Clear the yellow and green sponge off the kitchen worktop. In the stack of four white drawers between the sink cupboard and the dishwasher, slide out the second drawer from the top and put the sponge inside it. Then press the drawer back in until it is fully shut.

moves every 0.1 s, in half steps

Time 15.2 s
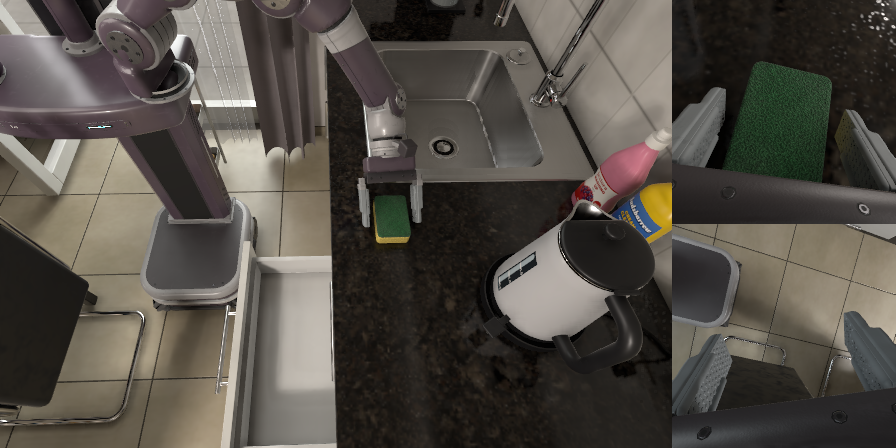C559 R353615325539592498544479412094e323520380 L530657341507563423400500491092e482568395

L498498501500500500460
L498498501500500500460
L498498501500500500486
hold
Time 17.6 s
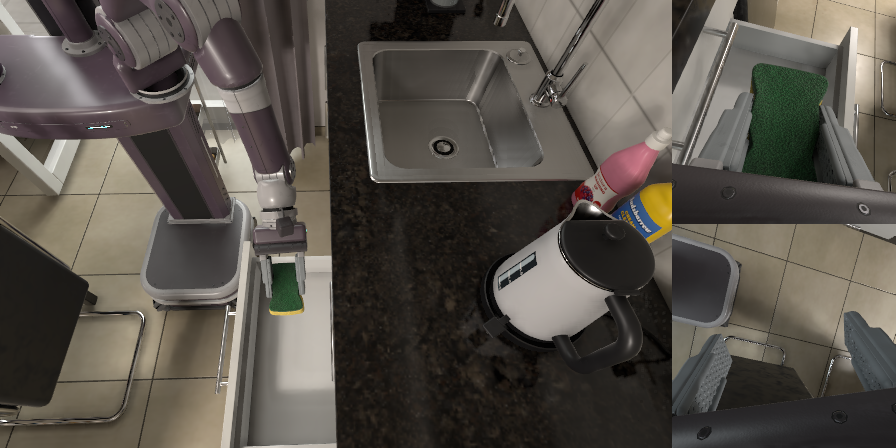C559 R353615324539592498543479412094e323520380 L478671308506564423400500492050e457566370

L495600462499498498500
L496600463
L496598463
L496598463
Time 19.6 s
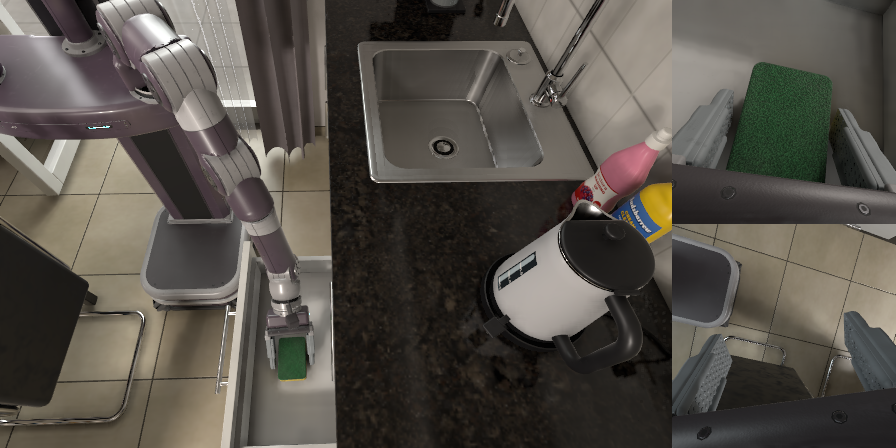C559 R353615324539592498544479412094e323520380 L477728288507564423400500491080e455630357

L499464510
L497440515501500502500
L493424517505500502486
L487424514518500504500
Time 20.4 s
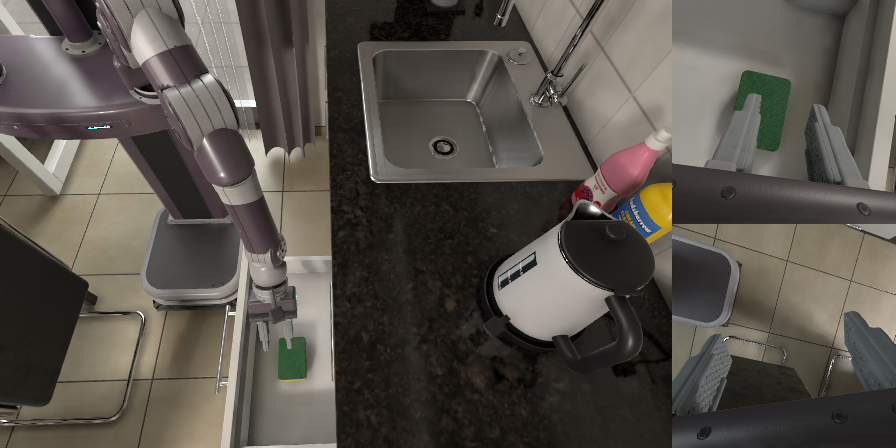C559 R353615324539592498544480412094e323520380 L471701293505583444400500492038e454593351

L444450510534506488487
L436462508533508484500
L430474506530508479487
L429486507525508475500
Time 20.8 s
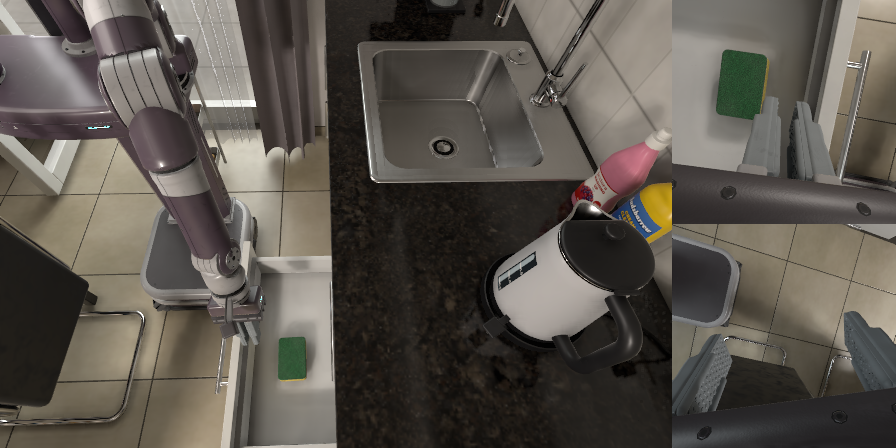C559 R353615324539592498544480412094e323520380 L457695294515592464401516498012e439582349

L427496508520510473494
Re499500498 L430504509513512470500e422536529
Re499500498 L438510507510512467495e431536515
Re499500498 L448520501504510466500e440544508
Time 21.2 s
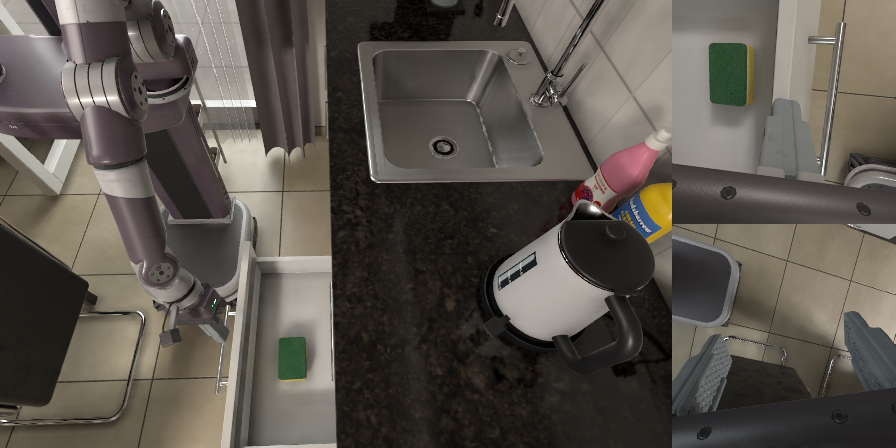C559 R353615325539592498544479412094e323520380 L443696296535589470408539508000e421589356

Re499500498 L457532501500508466500e446554502
Re499500498 L470542503493508467500e454564500
Re497500499 L483550502487506468500e463572500
Re502500499 L498552501482502471500e472580499
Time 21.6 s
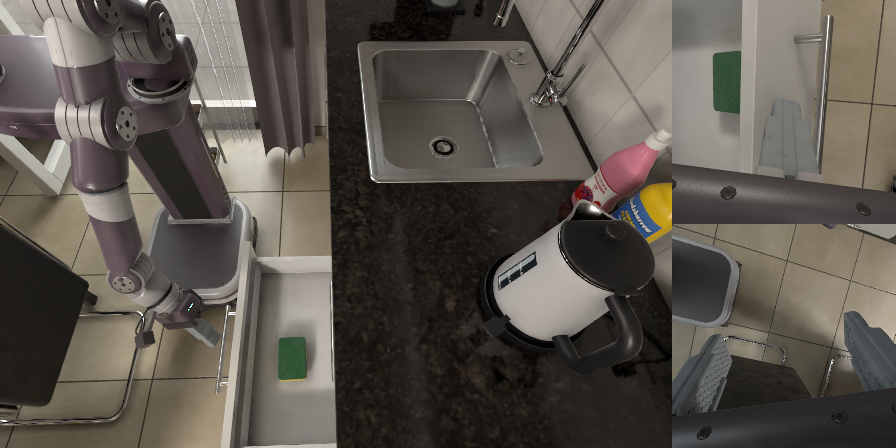C559 R353615324539592498543479412094e323520380 L438706295554575462421561509000e411602356

Re499500498 L509550500477500474500e481582499
Re499500498 L523544501480498479500e495572498
Re502500499 L538536502484498484500e508558498
L550522504490498490500e520534491
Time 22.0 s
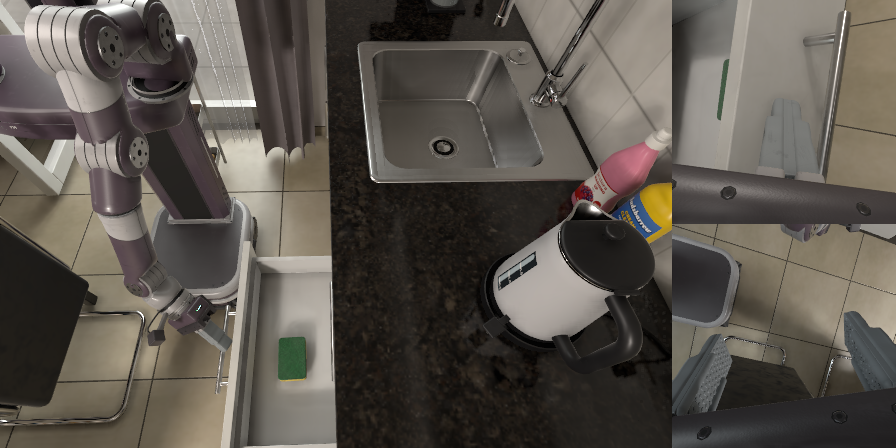C559 R353615324539592498543479412094e323520380 L444714295564560453431573499000e409618355

L563510507496500493500e533512484
L583504507501498490500
L601504509504498486500
L608502509504496486500
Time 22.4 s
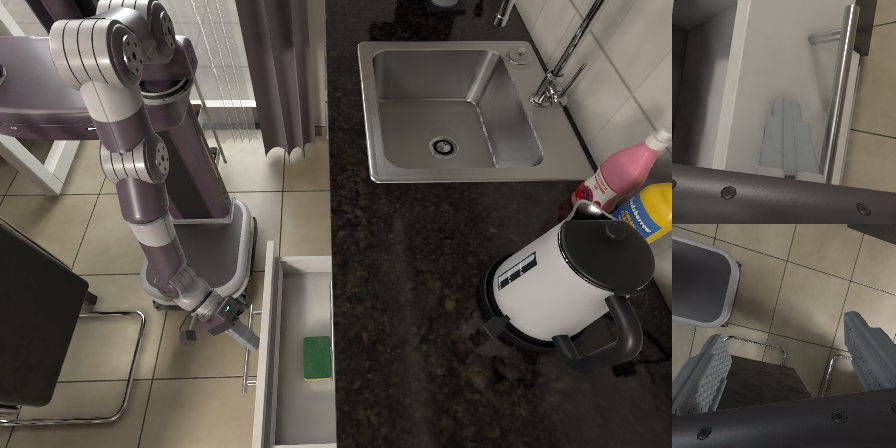C559 R353615324539592498543479412094e323521381 L461715295569555453438578499000e418621353

Re499498498 L608502509503496485500e555520493
L606500510503496485500
L603500510503496485500
Re499498498 L603500510503496485500e556530502
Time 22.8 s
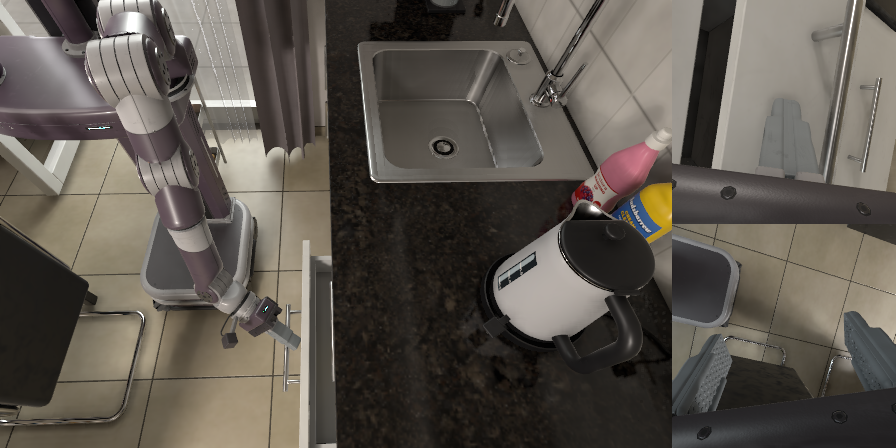C559 R353615324539592498543479412094e323521380 L484715295576547455447585499000e430627353

Re500498496 L599500510503498485500e553528501
L585500510501498490500
L569500510
L557496508501498497500
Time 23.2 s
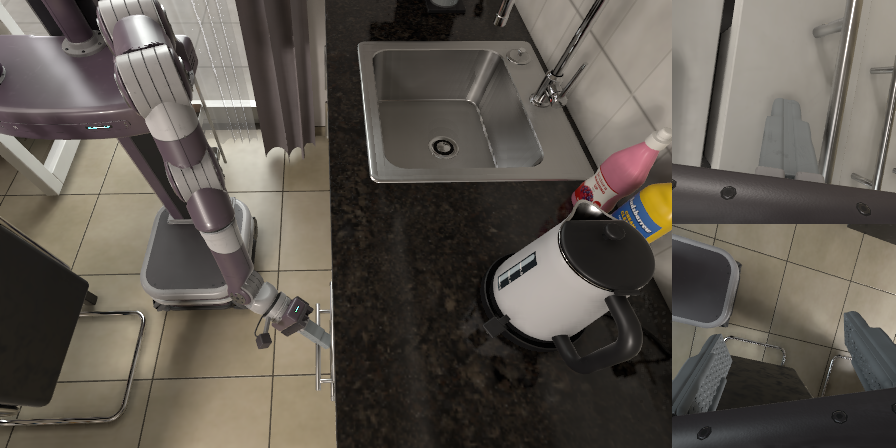C559 R353615324539592498544479412094e323520380 L501716296579543456452588499000e439632354

Re497500499 L547496506e531504499
L537498505
L525498504
L515498503
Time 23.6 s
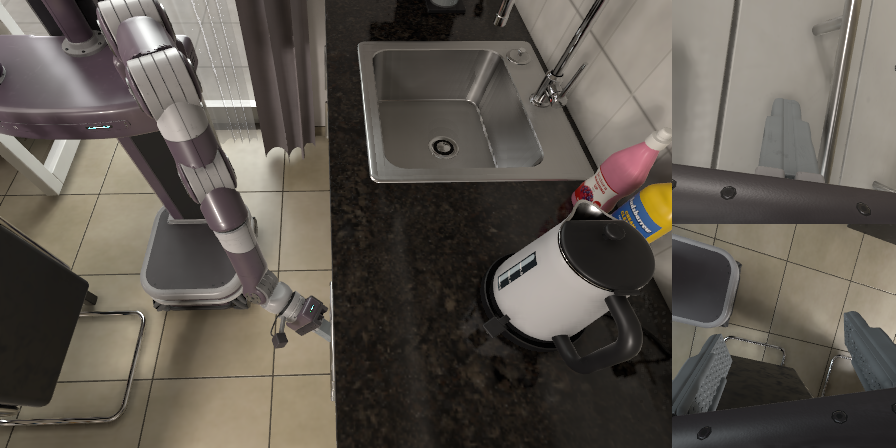C559 R353615324539592498544479412094e323520380 L508716297580542457453588499000e444633354

L510496501
hold
hold
hold
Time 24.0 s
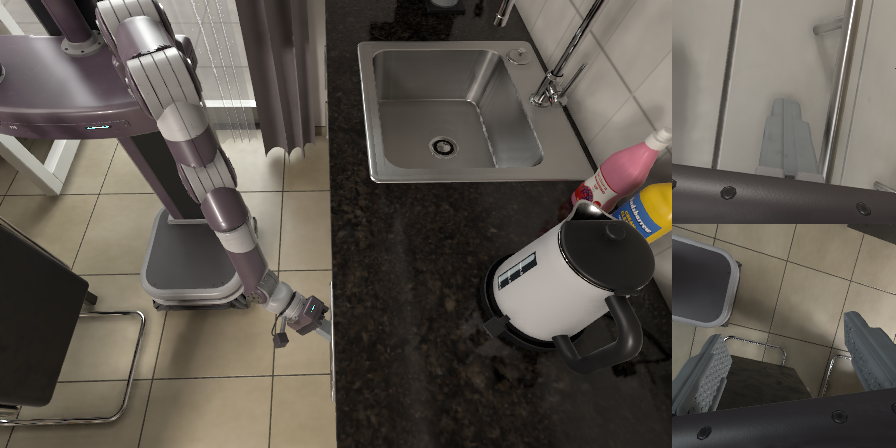C559 R353615324539592498543479412094e323520380 L508716297580542457453588499000e445633355

hold
L487492505499500503500
L465490510498500508522
L430488518500500516500
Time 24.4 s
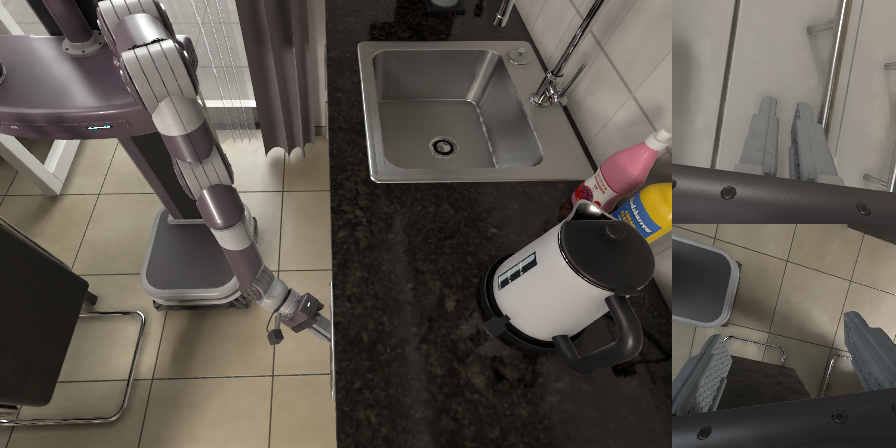C559 R353615324539592498544480412094e323520380 L503715298577546456449586499022e444630354

L405482522500500521540
L398480526498500522539
L402482526499500519523
L426488520500500516500
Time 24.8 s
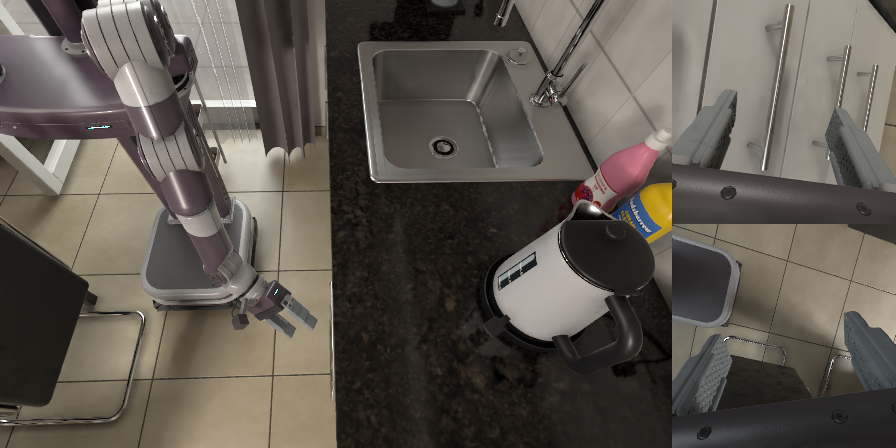C559 R353615325539592498544480412094e323520380 L482711303569556455436577499074e435615353

L455492513500500512500
L477496508
hold
hold
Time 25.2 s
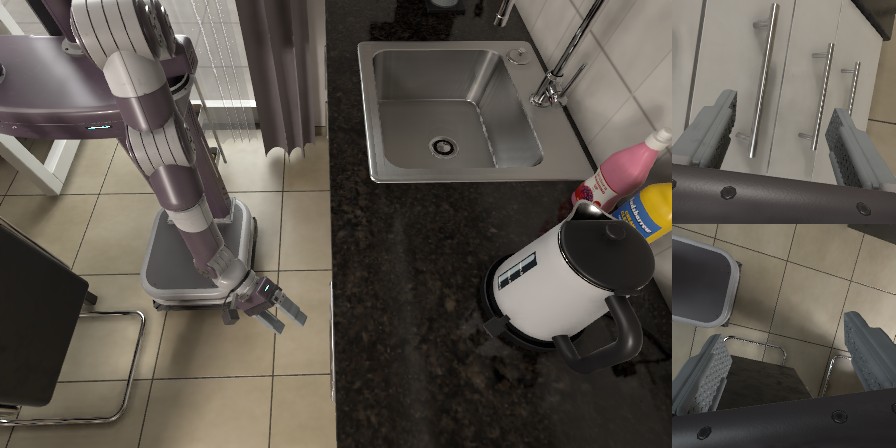C559 R353615324539592498544479412094e323520380 L478711305567559455434575498074e433611353

hold
hold
hold
hold
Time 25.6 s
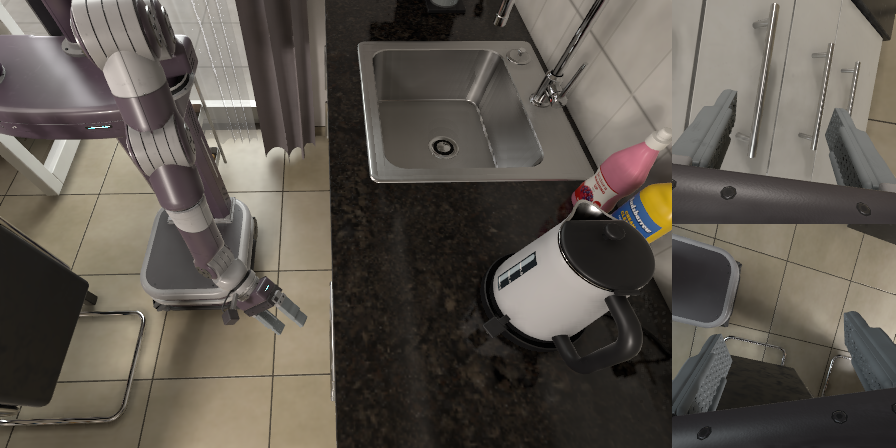C559 R353615324539592498544479412094e323520380 L478711305567559455434575498074e433611353

hold
hold
hold
hold
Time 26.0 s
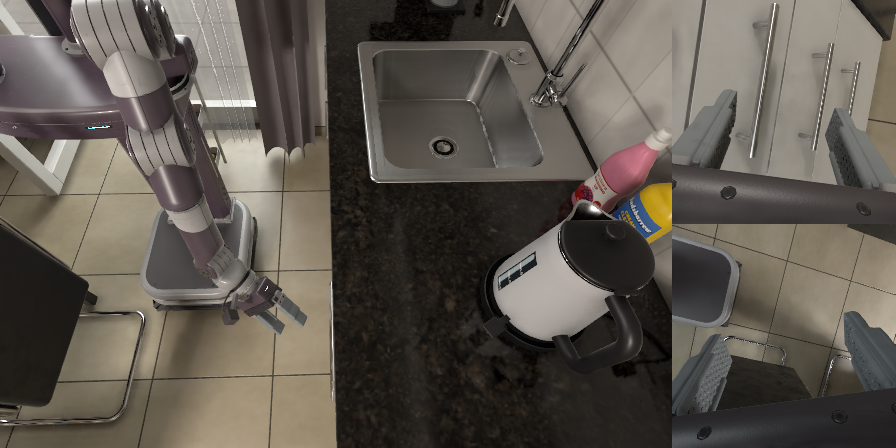C559 R353615324539592498544479412094e323520380 L478711305567559455434575498074e433611353

hold
hold
hold
hold
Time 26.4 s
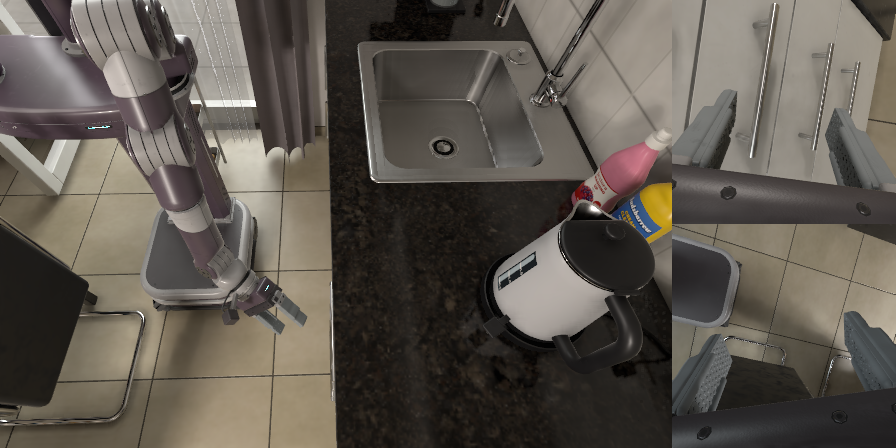C559 R353615324539592498544479412094e323520380 L478711305567559455434575498074e433611353

done
